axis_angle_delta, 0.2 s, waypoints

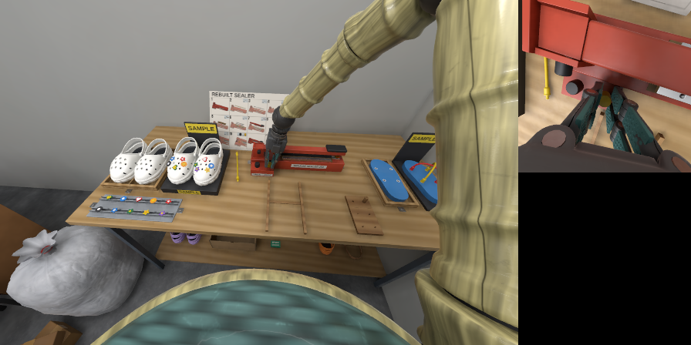R 737 -1 71, -1 18 -98, 0 -98 -18, 17. Base. Camera 131 4 609, 70 5 -71, 7 -100 0

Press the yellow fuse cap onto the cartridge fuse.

position: 0.0 0.4 -0.1; rotation: -1.00 -0.07 0.00 5.1; gripper: 0.0
base: 0.0 0.0 0.0
